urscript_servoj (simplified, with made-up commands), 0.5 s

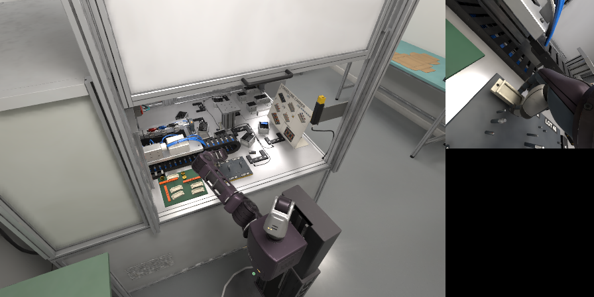R joints 130 70 89 85 -64 -38 -86, -54 -697 47, -6 2 -100, -11 -99 -1, 15, tips 13 20 104, 12 58 105, 5 38 53, -9 36 47, -18 35 43. Torso joints 666. Base. Camera 428 302 1252, -34 -64 -69, -88 47 0
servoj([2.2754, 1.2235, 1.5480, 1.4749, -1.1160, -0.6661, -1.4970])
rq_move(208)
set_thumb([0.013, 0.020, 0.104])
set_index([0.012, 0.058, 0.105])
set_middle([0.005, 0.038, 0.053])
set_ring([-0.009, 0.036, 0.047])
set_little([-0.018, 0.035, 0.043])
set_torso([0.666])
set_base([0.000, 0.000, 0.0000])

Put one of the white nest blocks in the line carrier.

servoj([2.2808, 1.2444, 1.5624, 1.4845, -1.0575, -0.6802, -1.5434])
rq_move(255)
set_thumb([0.014, 0.035, 0.101])
set_index([0.015, 0.044, 0.101])
set_middle([0.005, 0.037, 0.053])
